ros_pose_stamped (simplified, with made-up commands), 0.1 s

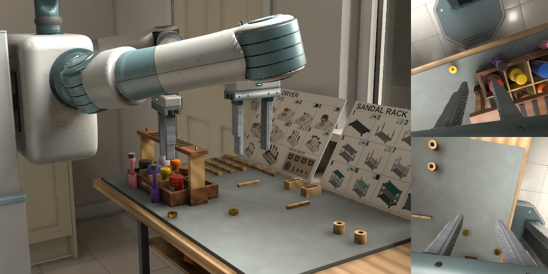R 424 -331 234, 0 1 -100, -100 0 0, 65. L 346 -38 169, 0 1 -100, 17 98 1, 46. Base. Camera -323 -1366 541, 50 84 -22, 86 -52 -1
right_pose: {position: {x: 0.4244, y: -0.3308, z: 0.2339}, orientation: {x: -0.707, y: 0.708, z: 0.003, w: 0.005}}
right_gripper: {position: 0.0654}
left_pose: {position: {x: 0.3463, y: -0.0384, z: 0.1686}, orientation: {x: -0.087, y: -0.996, z: -0.004, w: 0.000}}
left_gripper: {position: 0.0458}
base: {forward: 0.0000, left: 0.0000, turn_left: 0.000}

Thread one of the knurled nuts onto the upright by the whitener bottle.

right_pose: {position: {x: 0.4247, y: -0.3802, z: 0.2255}, orientation: {x: -0.707, y: 0.707, z: 0.000, w: -0.002}}
left_pose: {position: {x: 0.3256, y: -0.0947, z: 0.1236}, orientation: {x: -0.088, y: -0.996, z: 0.001, w: -0.001}}
base: {forward: 0.0000, left: -0.0001, turn_left: 0.000}
